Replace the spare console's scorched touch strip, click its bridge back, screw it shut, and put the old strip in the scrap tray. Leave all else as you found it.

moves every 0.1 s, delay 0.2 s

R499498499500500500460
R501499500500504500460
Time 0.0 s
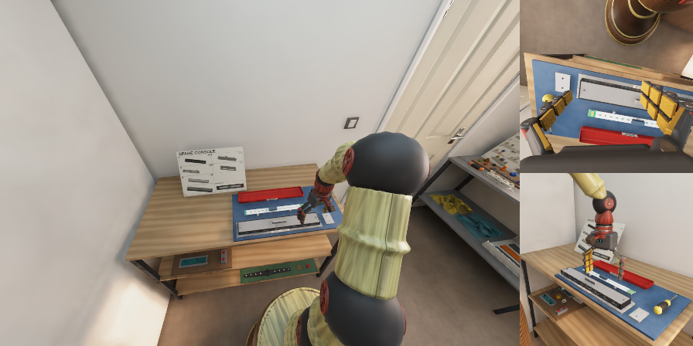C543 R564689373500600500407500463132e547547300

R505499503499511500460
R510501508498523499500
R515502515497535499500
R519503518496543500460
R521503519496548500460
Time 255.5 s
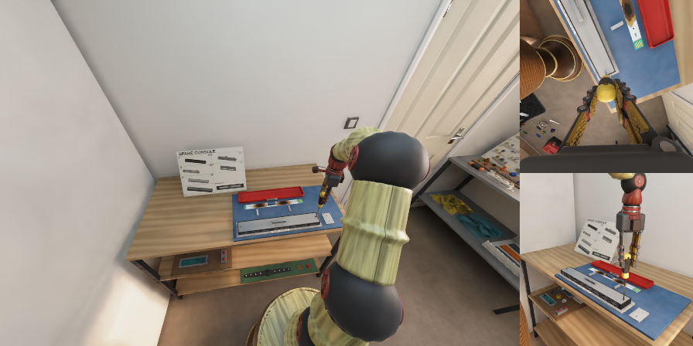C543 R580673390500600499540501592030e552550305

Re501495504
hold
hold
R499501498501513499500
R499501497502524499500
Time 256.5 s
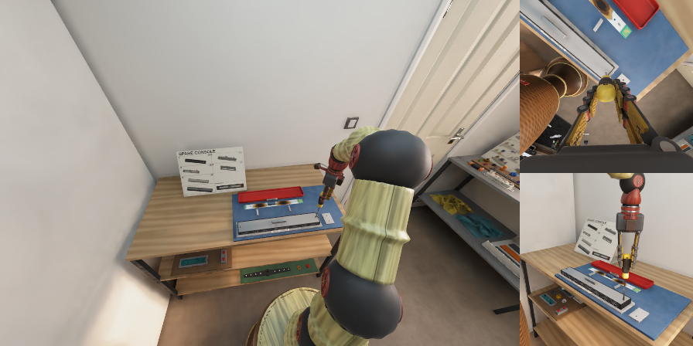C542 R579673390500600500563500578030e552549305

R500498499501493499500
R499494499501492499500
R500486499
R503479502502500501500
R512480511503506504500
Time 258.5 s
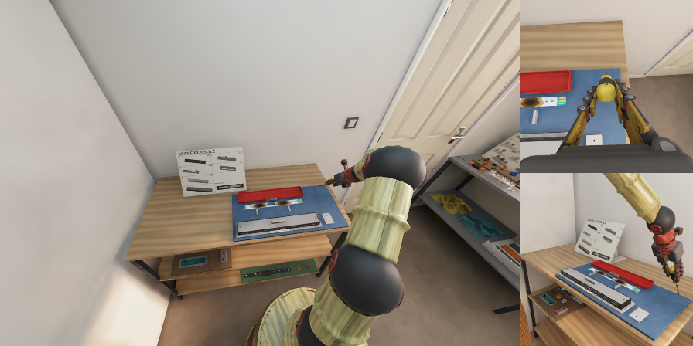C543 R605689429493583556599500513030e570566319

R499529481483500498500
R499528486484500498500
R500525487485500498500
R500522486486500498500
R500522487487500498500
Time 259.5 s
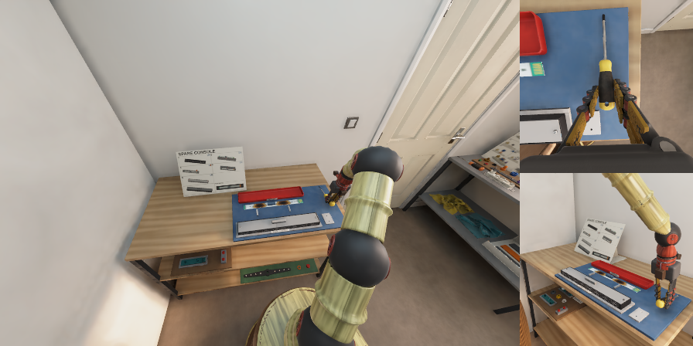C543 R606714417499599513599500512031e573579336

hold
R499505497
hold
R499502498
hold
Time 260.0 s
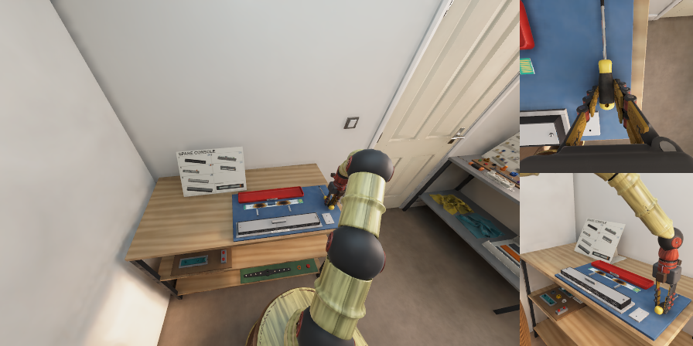C543 R607719416500600506599500512035e574582339

hold
hold
hold
hold
R500493499
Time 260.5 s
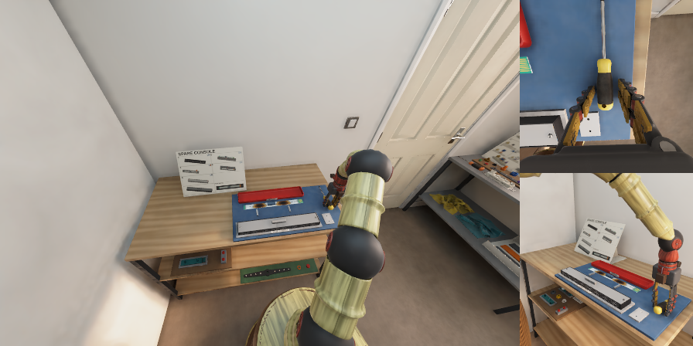C543 R606719416500600505599500513050e573582338

R499486499500499500500
R495477499500497500500
R488473499500495500476
R475475499500488500500
R461482500499481500500
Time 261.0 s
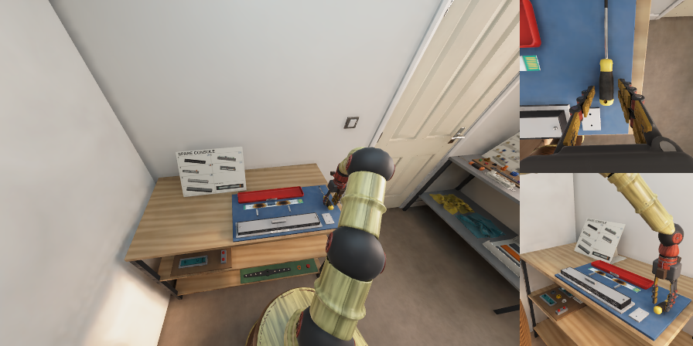C543 R604711416499600505599500517050e571577335

R448488501499475500500
R441492501499471500500
R439494500499469500500
R439494500499469500500
R439494500499470500500
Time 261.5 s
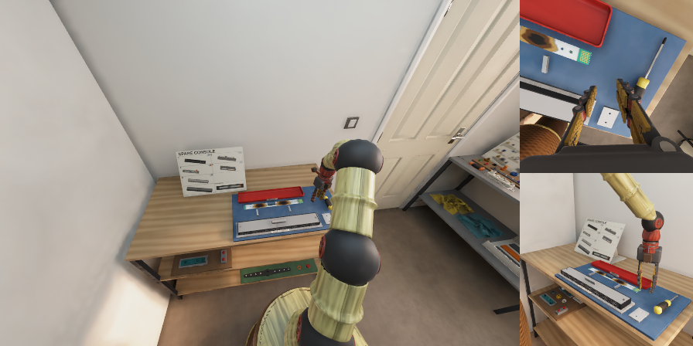C543 R577705417499600503580499560034e557570334

R439494500499470500500
R439494500499470500500
R439493501499470500500
R440493501499469500500
R441494501500470500500
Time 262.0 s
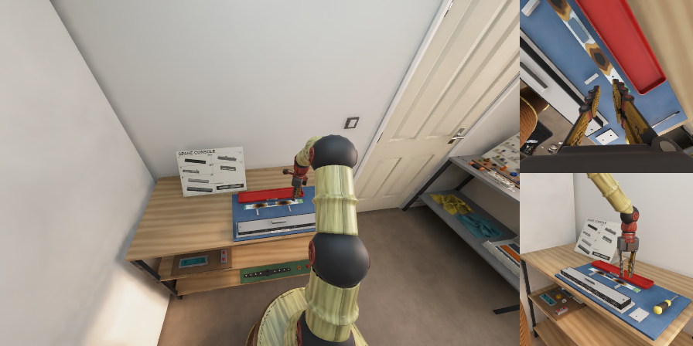C543 R544703418500600501534500594026e541568334

R446498500500473501500
R454501500500477501500
R470508500500485500500
R485513500500492500500
R495513499
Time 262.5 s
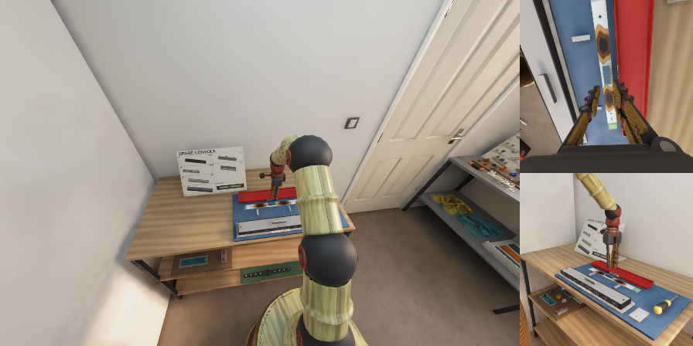C543 R518703418501600500489500599026e528569335

R499508499
R501503499
R501500498
hold
hold
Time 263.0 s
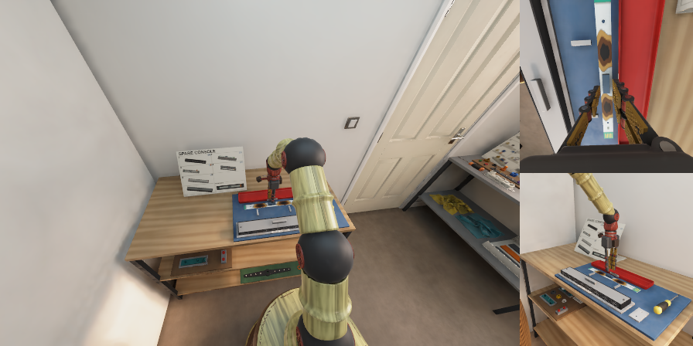C543 R517708418500600500486500599026e527572337

hold
R500502498
R500506498
R500511498
R500514498
R500515498
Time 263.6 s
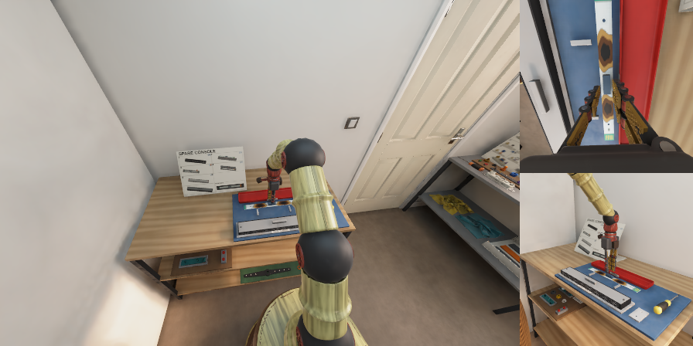C543 R517711418500600500487500599026e527573338

R500513499
R500508499
R500504499
R500501499
hold
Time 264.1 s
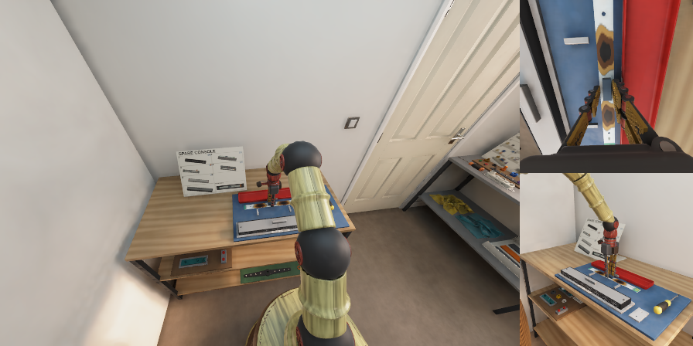C543 R517718418500600500487500599026e527577341

hold
R500498499500500500474
hold
hold
hold
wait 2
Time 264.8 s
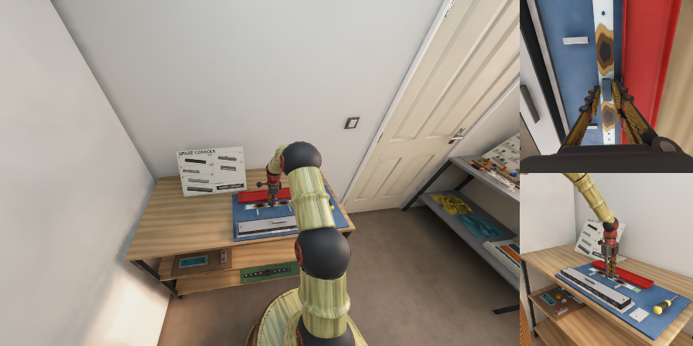C543 R517718418500600500487500599020e527577341

hold
hold
hold
hold
hold
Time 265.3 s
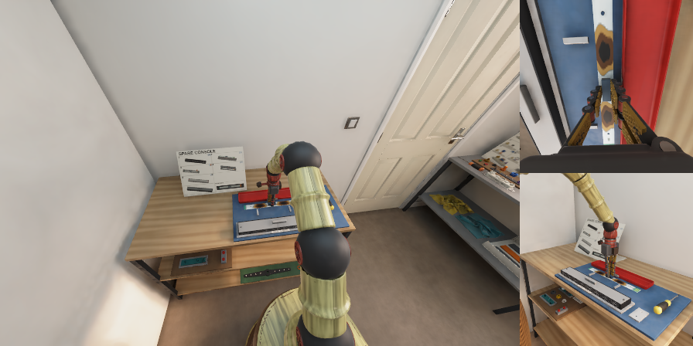C543 R517718418500600500487500599017e527577341

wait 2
R500494498
R500488499
R499481502
R499477505
R497479514
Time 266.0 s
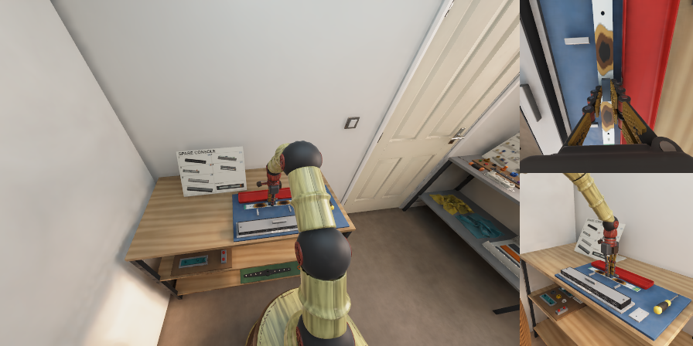C543 R517715418500600500487500599017e527575339

R495486523
R493493529
R493496531
R495497524
R497497514
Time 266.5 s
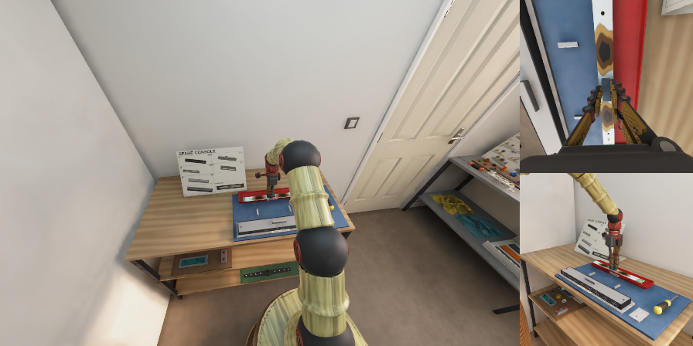C543 R514708429500600499487501599017e526580345

R499497505
hold
hold
hold
hold
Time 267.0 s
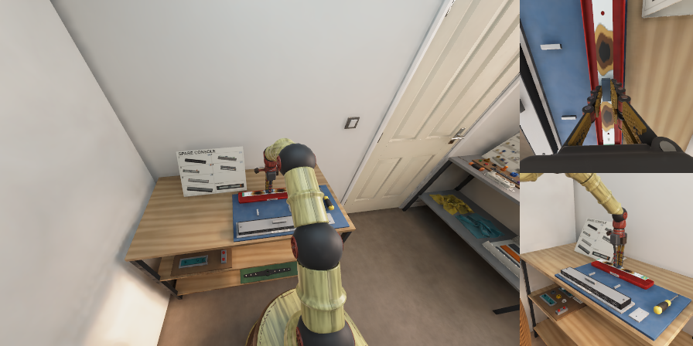C543 R513708435500600500487500599017e526582346

hold
R500501498
R500505498
R500512498
R500516498
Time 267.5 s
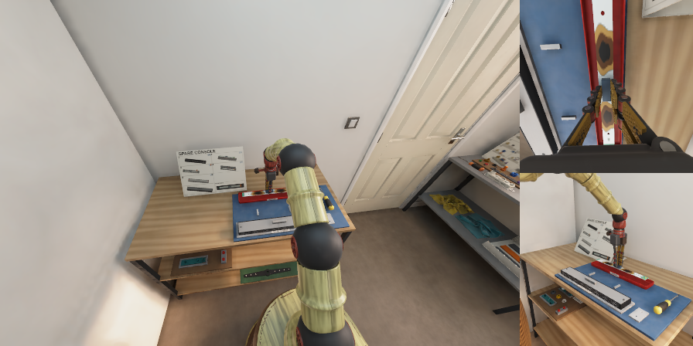C543 R513709435500600500487500599017e525583347

R500515498
R500511499
R500507499
R500503498
hold
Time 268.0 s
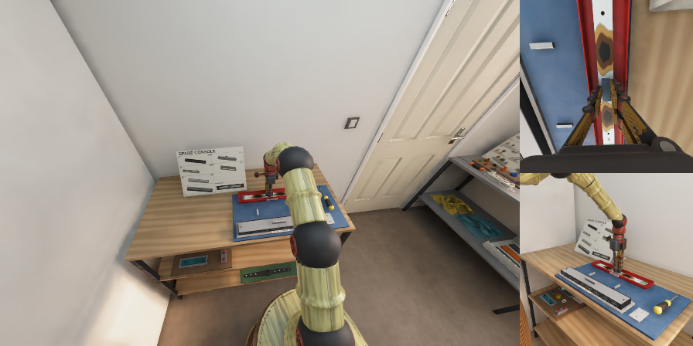C543 R513717435500600500487500599017e525587349

hold
R500500499
hold
R500500499501500500511
hold
hold
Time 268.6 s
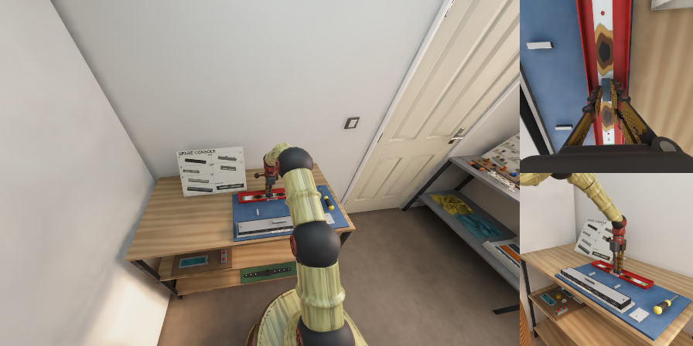C543 R513717435500600500487500599017e525587349

hold
hold
hold
hold
hold
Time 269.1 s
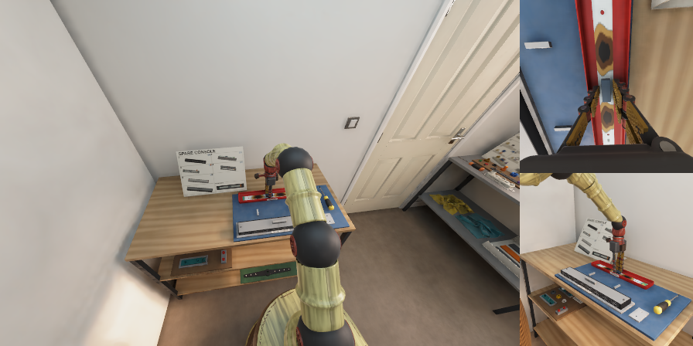C543 R513718435500600501487500599028e525587349

hold
R499495499
R499490499
R500481499
R501473498
R503464496
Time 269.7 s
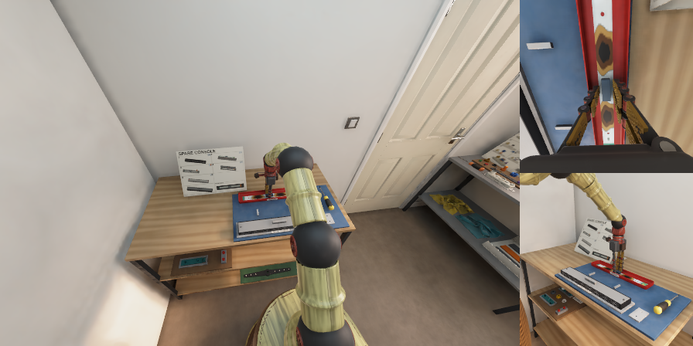C543 R513715435500600501487499599028e525585347

R507459492499500500540
R512456488499500500540
R517456483500500500540
R520457481500500500540
R519461481499500500540
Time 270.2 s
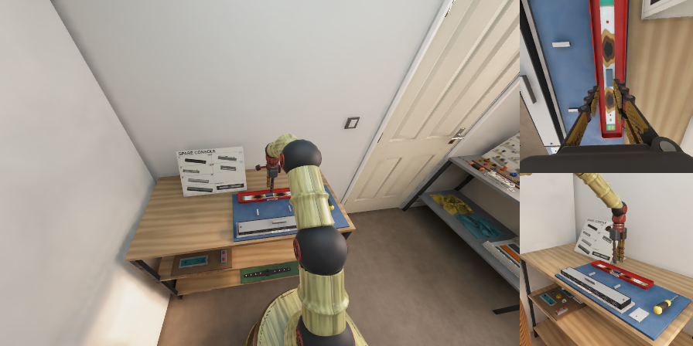C543 R517695431500600501487499599030e529571338

R514471486499500500539
R509482491
R504491495
hold
hold
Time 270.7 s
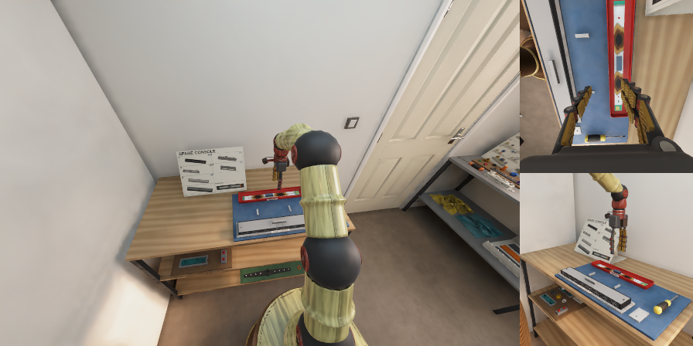C543 R525680424500600501487499599071e532563330

hold
hold
hold
hold
hold
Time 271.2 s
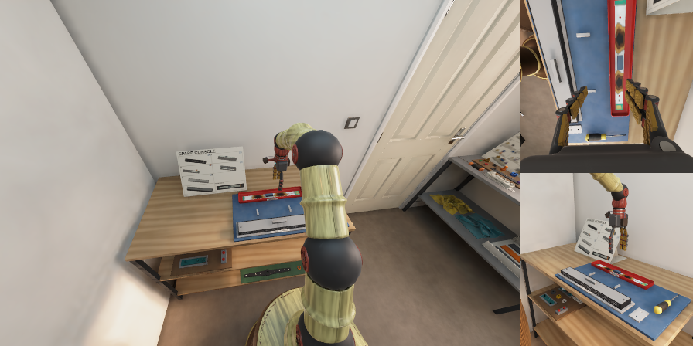C543 R525680424500600500487500599079e532563330

hold
hold
hold
hold
hold
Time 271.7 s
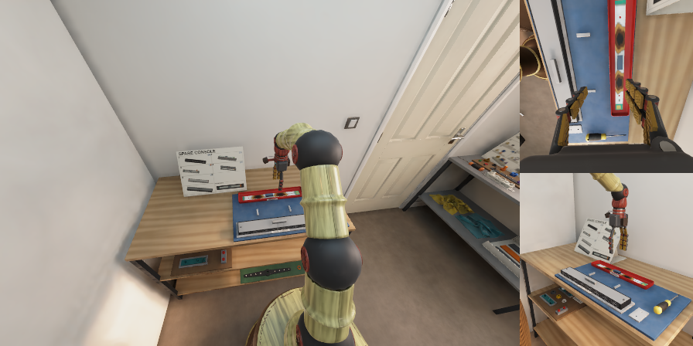C543 R525680424500600500487500599079e532563330

done
